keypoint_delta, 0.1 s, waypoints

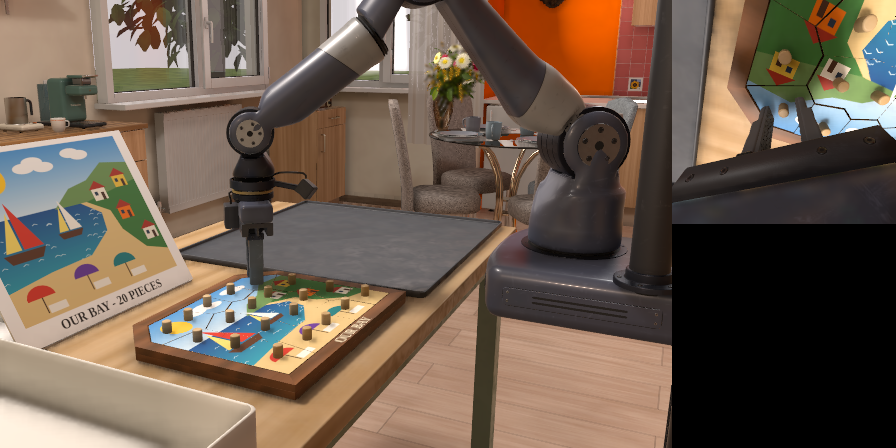R -128 339 1031, 0 100 -1, 22 -1 -97, 30. Base. Camera 376, 0 24 97, 100 0 0

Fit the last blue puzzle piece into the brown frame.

R501482500500499501500500501 B500500500
